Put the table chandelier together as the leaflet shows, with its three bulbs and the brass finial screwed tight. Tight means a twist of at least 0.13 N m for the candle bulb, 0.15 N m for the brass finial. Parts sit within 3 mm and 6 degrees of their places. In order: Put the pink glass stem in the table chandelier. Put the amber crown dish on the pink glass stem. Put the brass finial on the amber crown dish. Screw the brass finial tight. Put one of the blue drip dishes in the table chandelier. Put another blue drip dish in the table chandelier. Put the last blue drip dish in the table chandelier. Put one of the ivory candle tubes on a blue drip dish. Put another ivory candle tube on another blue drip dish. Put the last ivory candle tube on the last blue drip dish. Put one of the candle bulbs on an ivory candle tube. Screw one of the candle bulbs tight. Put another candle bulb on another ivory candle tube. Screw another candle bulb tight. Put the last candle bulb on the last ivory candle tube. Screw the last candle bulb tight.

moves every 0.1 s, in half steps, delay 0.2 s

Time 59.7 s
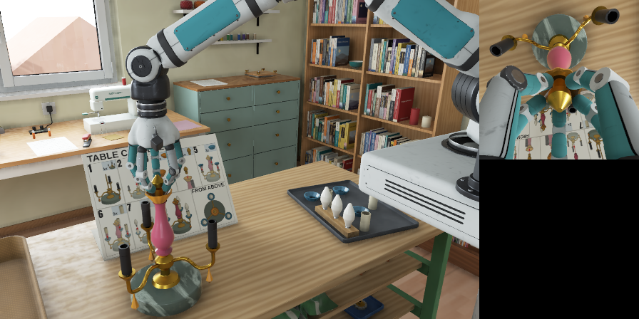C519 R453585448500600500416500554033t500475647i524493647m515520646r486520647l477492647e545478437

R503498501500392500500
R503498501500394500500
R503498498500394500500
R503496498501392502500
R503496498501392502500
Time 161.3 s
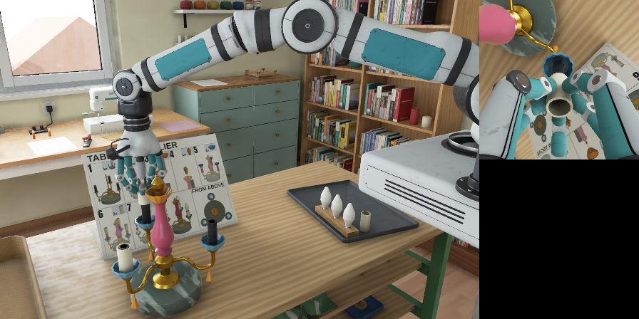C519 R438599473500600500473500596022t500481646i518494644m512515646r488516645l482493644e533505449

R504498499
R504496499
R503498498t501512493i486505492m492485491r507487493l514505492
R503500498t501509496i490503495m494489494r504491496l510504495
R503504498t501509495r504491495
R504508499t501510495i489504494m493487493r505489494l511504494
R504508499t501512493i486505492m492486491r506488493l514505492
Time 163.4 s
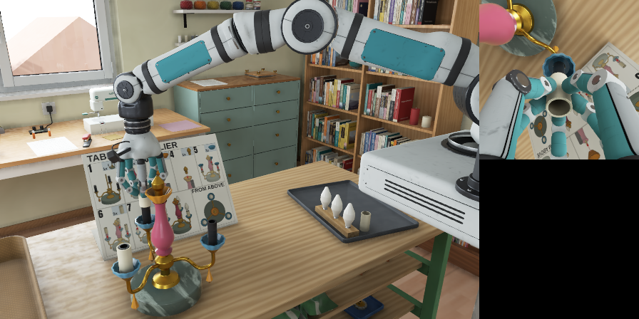C519 R438601473500600500473500596023t500481646i518494644m512515646r488516645l481493644e533505449

R504542499
R504546499
R504538499
R504524499
R504510499
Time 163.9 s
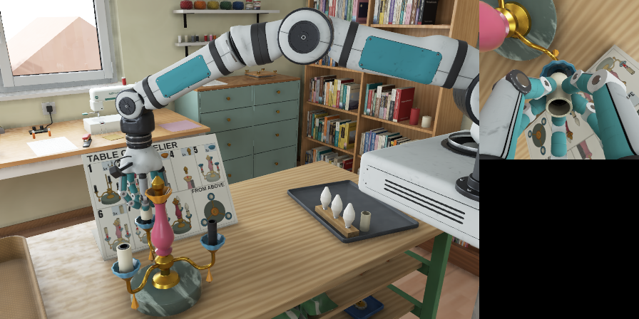C519 R438611473500600500473500596023t500481646i518494644m512515646r488516645l481493644e531509449

R504504499t501505497i494502496m496493496r503495497l506503497
Rt500501500i499500500m500499500r500499500l501500500
Rt500499500i501500500m500501500r500501500l499500500
Rm501501500r499501500
Rt500499500i501500500l499500500
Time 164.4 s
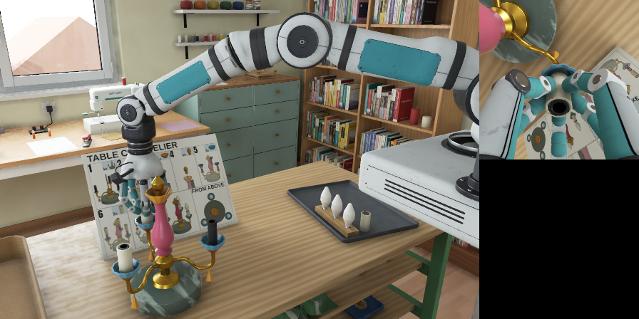C519 R439613473500600500473500596025t500480646i519493644m512516646r487517645l480493645e531511450

Rm501501500r499501500
Rt500498500i502499500m502502500r498502500l498499500
Ri502499500
Rm501501500r499500500
Rt500497500i502500501m501502500r500501501l498500501
Rr500501501
Ri502500501r500502501
Rt500499500i502500501l499500501
Rm501501500l499500501
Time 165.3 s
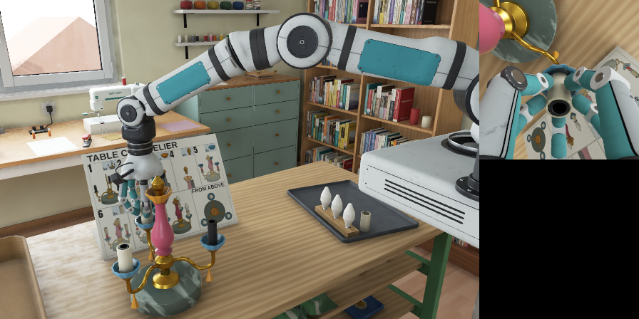C519 R439614473500600500473500596033t500475646i523493645m514520646r485520646l477492645e531512450

Rr499501500l499500501
R503488498t500497500i503499500m502502500r498502500l497499500
R503470498i502499500
R507448500t500498500
R517426503
R536420510500498500500
R568434519500496500500
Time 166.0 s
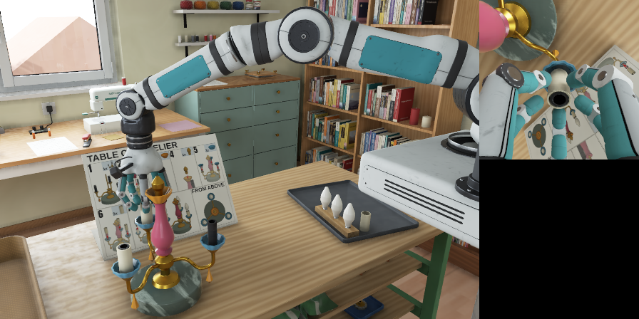C519 R439608473500600500473500596039t500472646i526492646m517522646r484522646l474491646e532508449

R596458527500494500500
R608480531500494500500
R609498532499494498500
R609512532499494498500
R609518532
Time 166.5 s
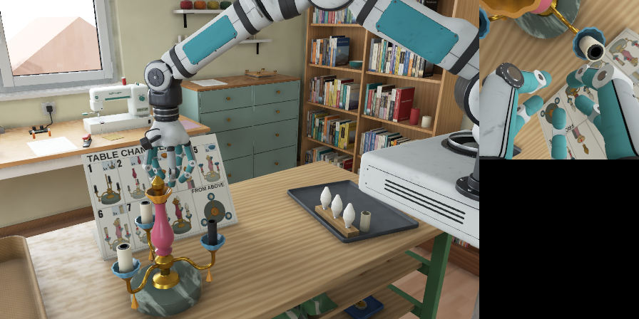C519 R457595479499600500469499595040t500472646i526492646m517522646r484522646l473491646e544484451

R610520529502496499500
R610520529502494499500
R608520531500494500500
R609520532500494500500
R609522532
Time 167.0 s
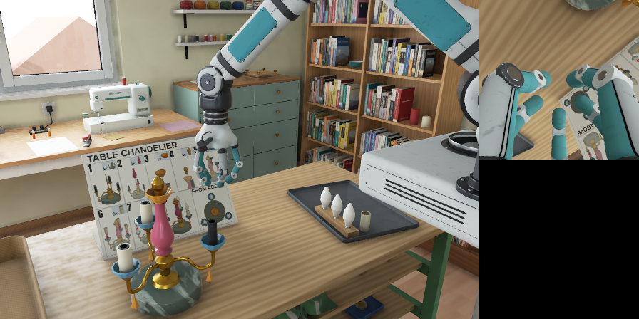C519 R486600487499600500465500594040t500472646i526492646m517522646r484522646l473491646e557471454

R608522531501496497500
R608520531501494497500
R609520532500494500500
R611520531500494500500
R610522529
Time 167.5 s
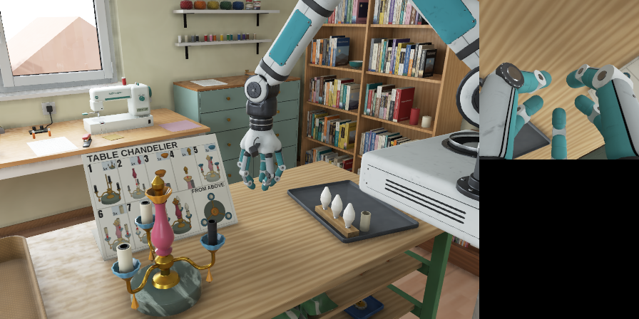C519 R514606496500600500460500592040t500472646i526492646m517522646r484522646l473491646e568464459

R608522531502496499500
R608522531502494499500
R608520531500494500500
R608520531499494498500
R611522531501494497500
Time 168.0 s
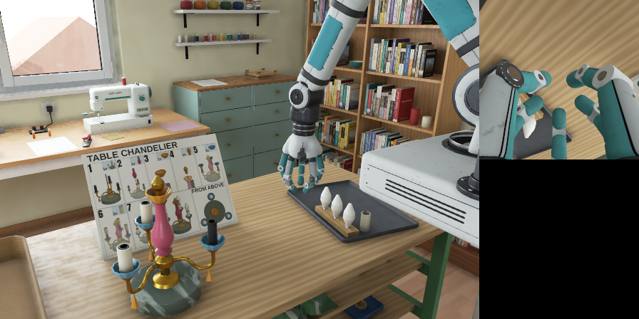C519 R542612505499600500456500590040t500472646i526492646m517522646r484522646l473491646e579462466

R611524531502494499500
R608526531502496499500
R605532530502496499500
R602538530502496499500
R593546526502494499500
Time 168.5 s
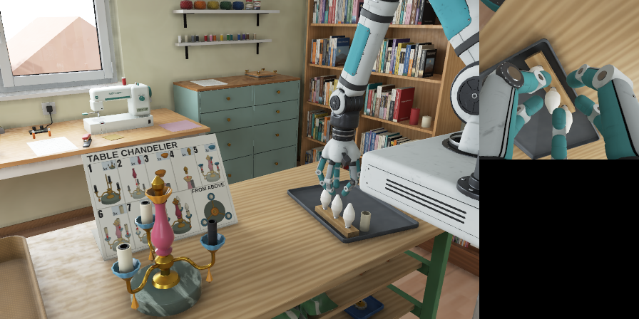C519 R571618513499600500451500587040t500472646i526492646m517522646r484522646l473491646e590463476

R573552523501494497500
R549552515501496497500
R526546506500496500500
R511532502
R504514499
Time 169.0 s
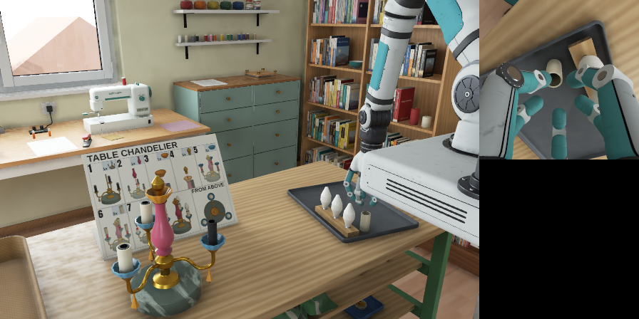C519 R592631520500600500447500585040t500472646i526492646m517522646r484522646l473491646e600471490

R501502497502500499500
hold
hold
hold
hold
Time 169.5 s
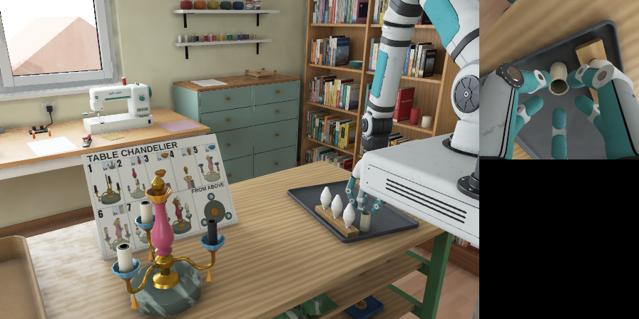C519 R593635520500600500446500584040t500472646i526492646m517522646r484522646l473491646e600475493

hold
R500500500
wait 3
R502510499
R503522498
R503532498
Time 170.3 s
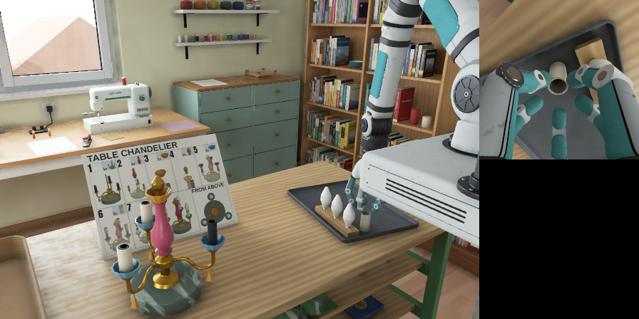C519 R593636520500600500446500584040t500472646i526492646m517522646r484522646l473491646e600475493

R502536499t500501500m499500500r501499500l501500500
R502532499t500501500r500499500l500501500
R501522497t500504499i495502498m496495498r504495498l506502498
R502510499t500501500i500500501m500500501r500499500l500500501
Rl500500501
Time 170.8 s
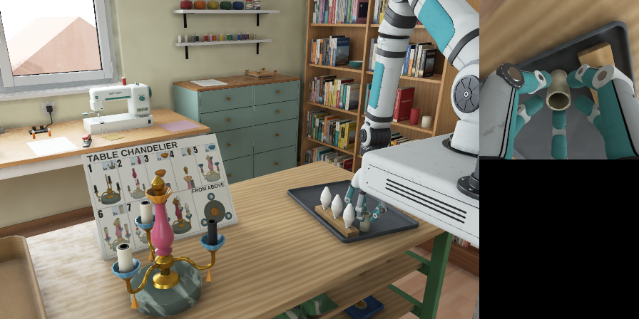C519 R593644520500600500446500584039t500473646i526492646m516522646r484522646l473491646e598482498

R502500499t500505498i494502497m496495497r504494497l507502497
Rt500500501i499500500m500499500r500500501l501500500
Rt500503501i497501501m498497501r502498501l503501501
Rt500502501i496501502l501500502
Rt500505500i497501501m498497501r502497501l503501501
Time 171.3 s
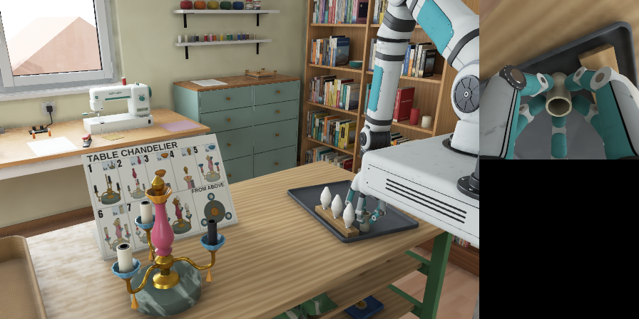C519 R593646520500600500446500584029t500477645i522493645m513518645r487517645l479493645e598483499

Rt500505500i495501500m497496500r503496500l505502500
Rt500501500i498500499m499498499r501499499l502501499
Rt500505497i490503495m494492495r506493495l509503495
Rt500511493i483506490m489486490r510486490l517505490
Rt500515491i478507486m487482486r513482487l522507486
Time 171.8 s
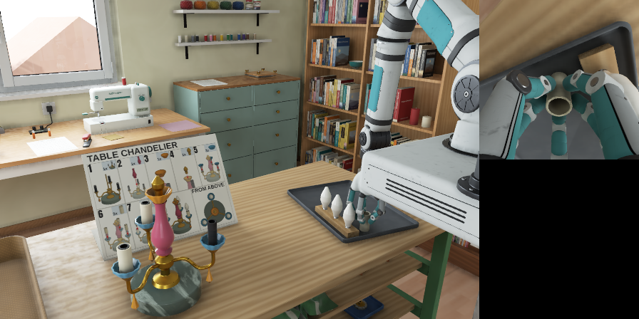C519 R593645520500600500446500584025t500480647i520494647m512517647r488517647l480493647e598483499

Rt500509495i486505492m491488492r508488492l514505492
hold
Rm492488493
hold
R502494499
R502478499
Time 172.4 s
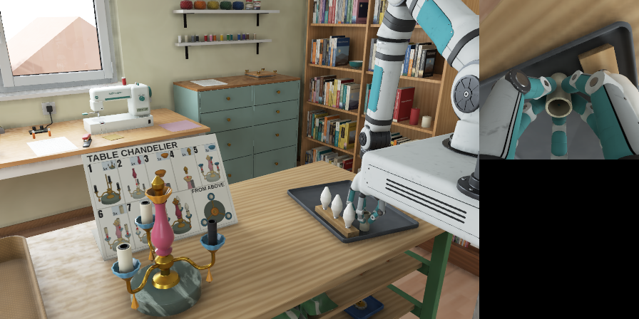C519 R593645520500600500446500584022t500481645i518494646m511516646r489516646l481493646e598483499

R499458498
R498434497
R493416493
R481402486t500510495i485506492m492487492r508487492l515506492
R468398478t500511494i483507490m490485490r509485490l517507490
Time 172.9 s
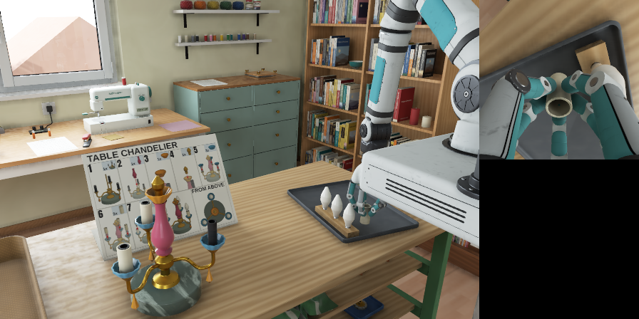C519 R593637520500600500446500584022t500481645i518494646m511516646r489516646l481493646e599476494

R453404467t500513493i481508488m489483488r511483489l519507488
R440416458i480508487r511482488l520508487
R426434451l520508488
R417450445
R412464441
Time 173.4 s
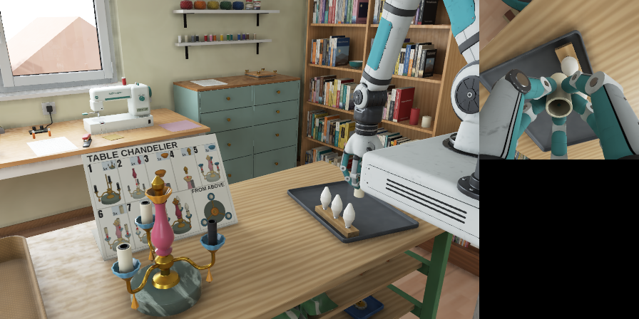C519 R583612513500600501446499584022t500481645i518494646m511515646r489516645l482494646e598458471

R408474439
R407480438
R405482439
R406482440
R406482440
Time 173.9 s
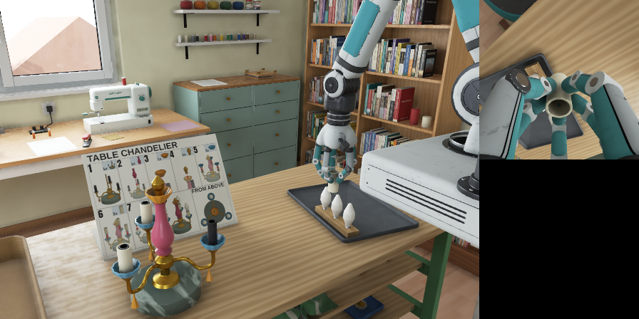C519 R559603498500600501446500584022t500481645i518494646m511515646r489516645l482494646e591453457

R407484438
R407484438
R405484439
R405482439
R405482439
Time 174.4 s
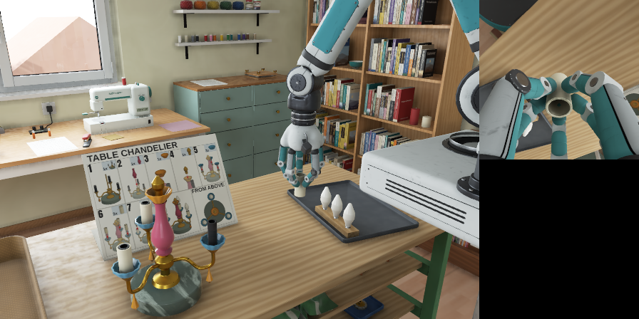C519 R534598481500600501446500584022t500481645i518494646m511515646r489516645l482494646e583453448

R406482440
R406484440
R408486439
R407488438
R408490439
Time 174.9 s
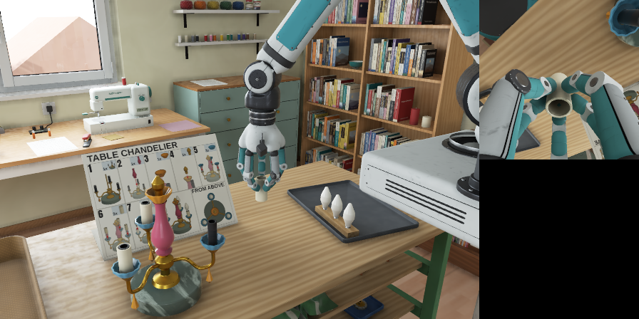C519 R508594465500600501446500584022t500481645i518494646m511515646r489516645l482494646e573456442

R418498447t500509495i487507492m493488493r506487493l513506493
R434508456t500510494i485507490m492486491r507486491l515507491
R458518470t500512493i483508489m491484490r509484490l518508489
R480524485t500509496i487506493m493488493r507488493l514506493
R494516495
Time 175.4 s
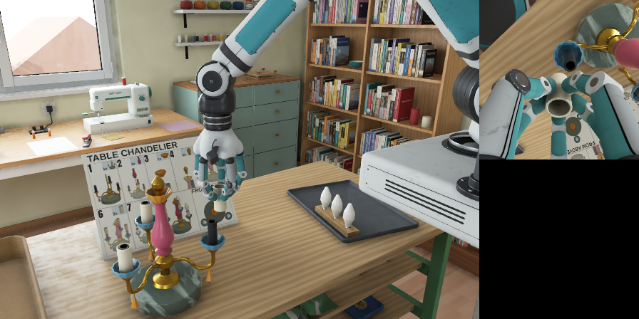C519 R485593451500600500446500584022t500481645i518494646m511516646r488516646l481494646e561463437

hold
Rt500509495i486507492l514506492
hold
hold
hold
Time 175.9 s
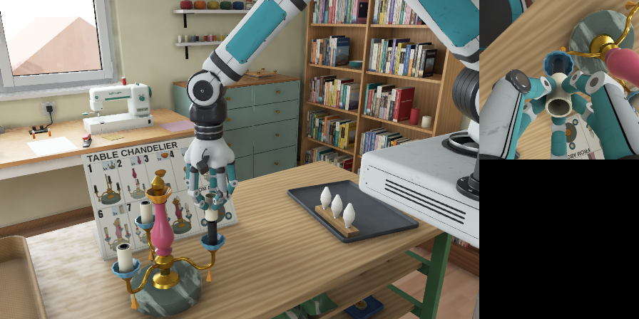C519 R482597449500600500446500584022t500481646i518494646m511516646r488516646l481494646e557466437

hold
R504498499
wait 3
R503500501
R502504499
R503506498
R503508498
R504508499
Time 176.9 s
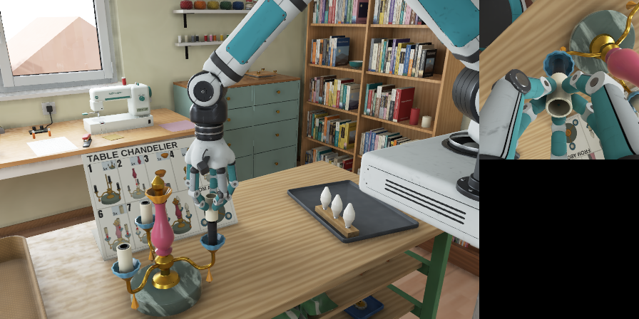C519 R482598449500600500446500584022t500481645i518494646m511516646r488516646l481494646e557466437

R503510501
R503508501
hold
Ri486506492m494487493l514507492
hold
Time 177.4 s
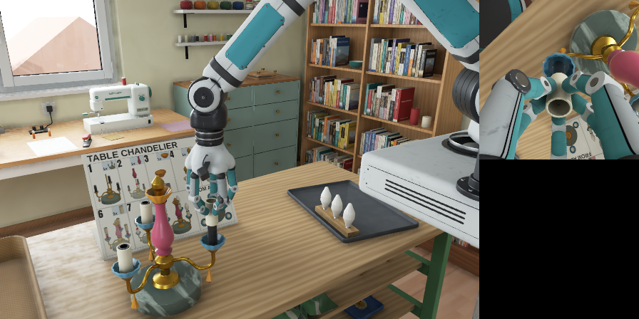C519 R482600449500600500446500584022t500481645i518494646m511516646r488516646l481494646e556467437

hold
hold
R503510498
R502526499
R503542501
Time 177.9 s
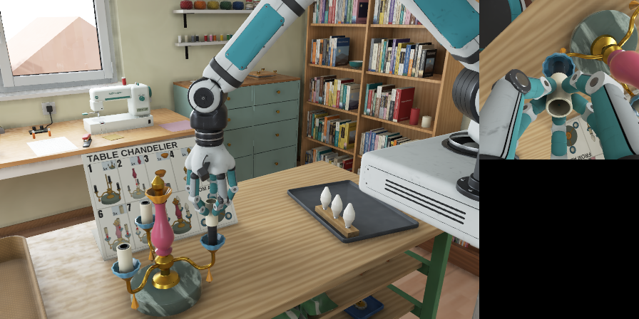C519 R482600449500600500446500584022t500481645i518494646m512515646r488516646l481494646e556467437

R503548501
R503542501
R503528498
R504516499
R504508499t500507497i490505494m495491495r505490495l511504494
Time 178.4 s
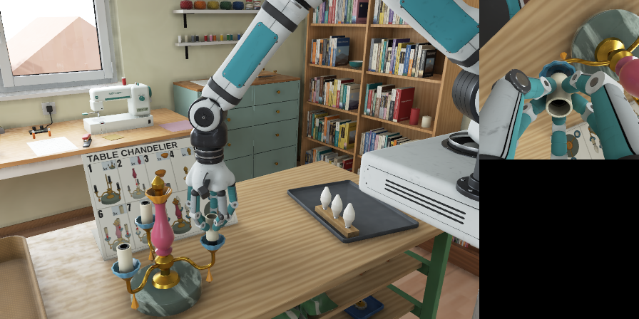C519 R482611449500600500446500584022t500481645i518494646m512515646r488516646l481494646e550473438

R503502501t500502499i496502498m498497498r502497498l504501498
Rt500499500i501500500m501500500r500501500l499500500
hold
Rt500499500m501500500r499500500l499500500
Ri501500500m501501500r499500500l499500500
Rt500497500i503499500m502502500r498502500l497499500
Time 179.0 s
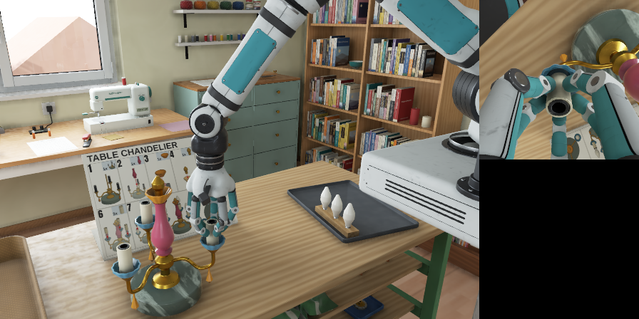C519 R482613449500600500446500584027t500479646i520493646m513517646r487517646l479493647e549474438

Rt500496500i504499500m502503500r498503500l497499500
Rt500497500i503499500
Ri502499500m501502500
Rt500499500i502499500l499500500
hold
Rm500501500
Rr500501500
hold
R502494499t500497500i502500500m502502500r498502500l497499500
R503478498t500494500i505499500m504505500r496505500l494498500
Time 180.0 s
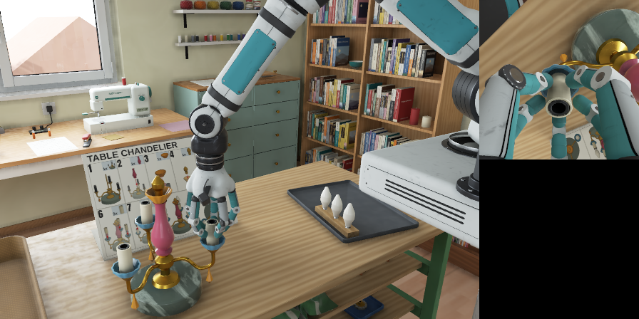C519 R482613449500600500446500584035t500475646i525492646m515521646r485521646l476492647e549474438

R506458501500498500500
R515442512500492500500
R528436527500484500500
R548450552500474500500
R566474572500468500500
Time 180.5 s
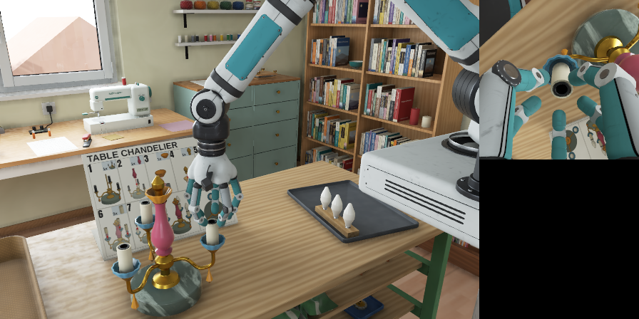C519 R483604450500600500443500582046t500469646i529491646m518525646r482525646l470490647e553470438

R575494582500466500500
R575504582500464500500t500500501
R575512582502464499500
R575514582502464499500
R577516581502464499500
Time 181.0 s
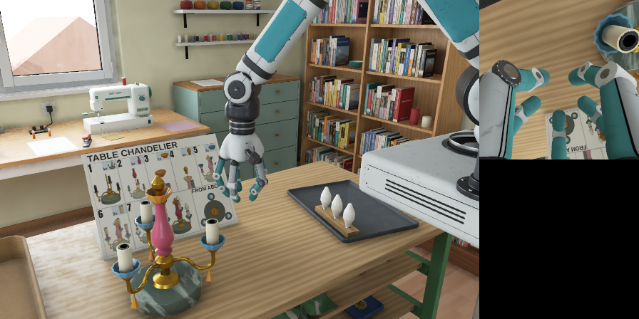C519 R501600470499600499421500561047t500469646i529491646m519526646r481526646l470490647e565462446

R576516579502464499500
R574516580502464499500
R575516582502464499500
R577518581502464499500
R576518579501464502500
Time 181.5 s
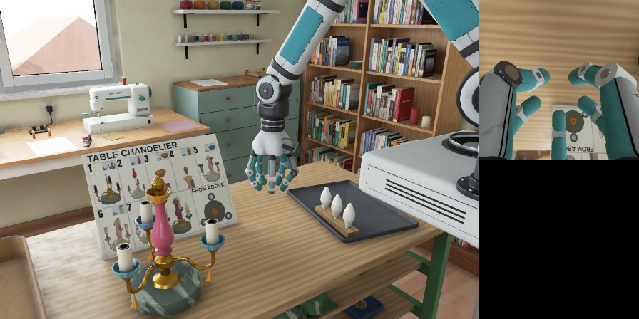C519 R520605492500600499405500532047t500469647i529491646m519526646r481526646l470490647e571461456

R574518580501464502500
R575516582502464499500
R575516582502464499500
R574518580502464499500
R574518580502464499500
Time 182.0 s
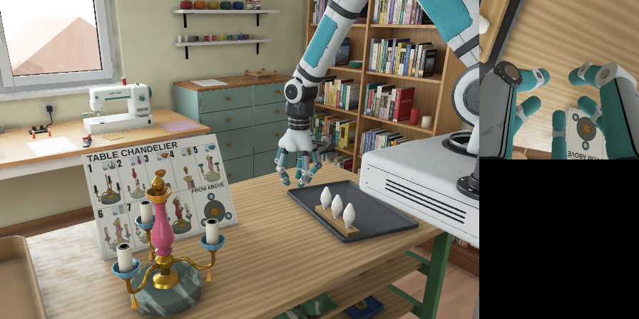C519 R540610514499600499400499499047t500469647i530491646m519526646r481526646l470490647e578464469

R574518580502464499500
R574522580503464501500
R572526577503464501500
R563532568502464499500
R552534554502464499500
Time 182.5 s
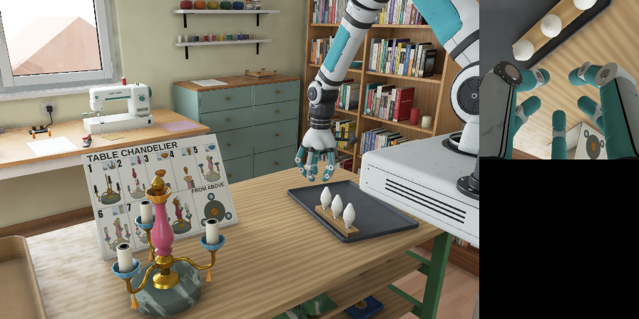C519 R559616536499600499406499466047t500469647i530491646m519526646r481526646l470490647e585469482

R532534534502470499500
R516530516502480499500
R505516504502490499500
R503504498
R502498499
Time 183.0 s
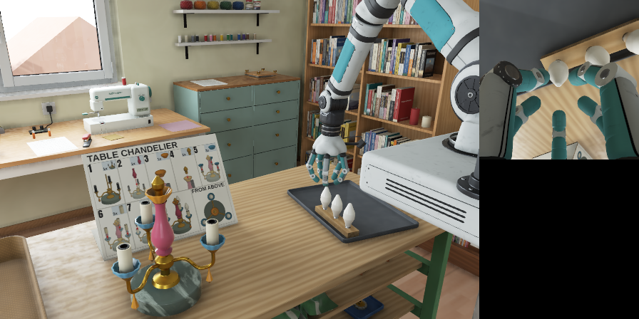C519 R568625546500600499418499443047t500469647i530491646m519526646r481526646l470490647e589478493

hold
R502500499
R502510499
R502522499
R502534499
R502542499
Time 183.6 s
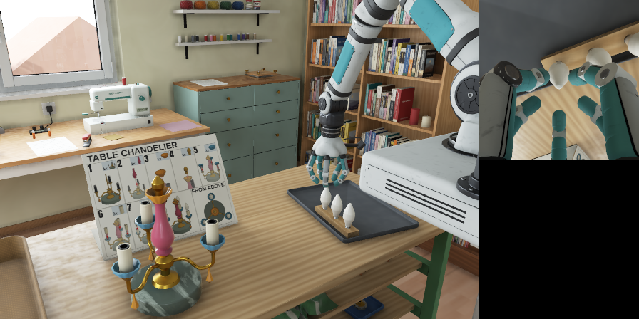C519 R568626546500600500418500443047t500469647i530491646m519526646r481526646l470490647e589479493

R502546499501500502500
R502542499t500502500i499500500m499499500r501499500l502500500
R502534499l501500500
R502522499t500506498i493502498m496494498r504494498l507502498
R502510499t500501500i499500500m499499500r500499500l501501500
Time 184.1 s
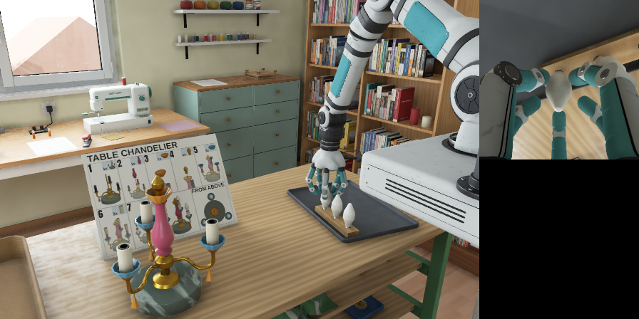C519 R568637546500600500418500443047t500469647i529491646m519526646r481526646l470490647e587486498

Rt500502500i499500500m499499500r501499500l502501500
Rt500498501r500501501l499500501
Rt500501500i500500501l500500501
Rt500504500i497501501m498497501r502497501l504501500
Rt500505500l505501500
Rt500505500i495502500m497496500r503496500l505502500
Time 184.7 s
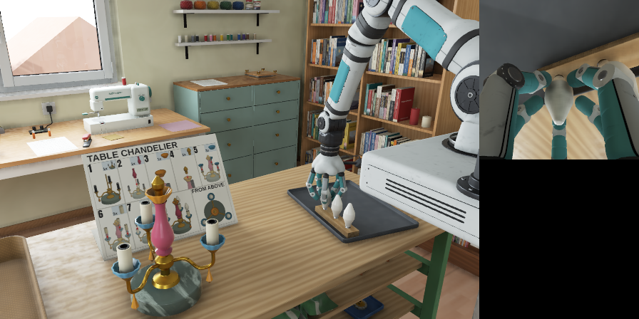C519 R568641546499600500418500443040t500473647i527491646m517523646r483523646l473491647e587489500

Rt500501500i497501500l502501500
Rt500505498i492503497m495493497r505493497l507502497
Rt500511494i485505492m491487492r509487492l515505492
Rt500516492i480507488m487482488r513482488l521507488
Rt500514493i481506489m488484489r512484489l519506489
Rt500514493i481506489m488483489r512483489l519506489
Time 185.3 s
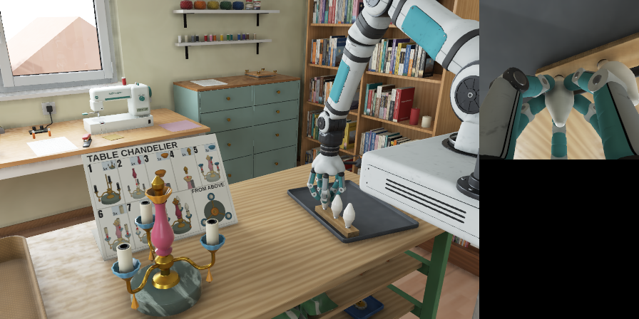C519 R568641546499600500418500443029t500478646i521493646m514519646r486519646l479493646e587489500

hold
hold
R502480499
R501458497500498500500
R497434492500492500500
R489420481500484500500
